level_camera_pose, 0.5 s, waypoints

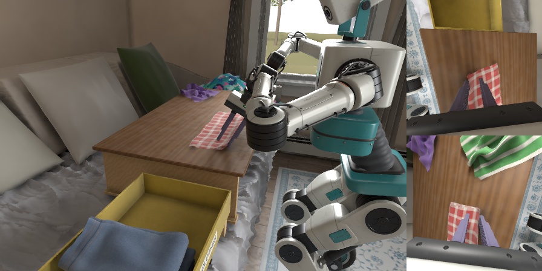R 195 396 1250, -43 89 14, 85 46 -28, 29. L 83 398 908, -42 89 15, -85 -45 28, 29. Base. Camera 1184, 1 39 92, 100 -2 0
R549599563457589514585546472029 L521600477458589515415455528029 B500500500

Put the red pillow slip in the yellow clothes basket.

R553592561458589514585545472039 L525592476460591514414458529037
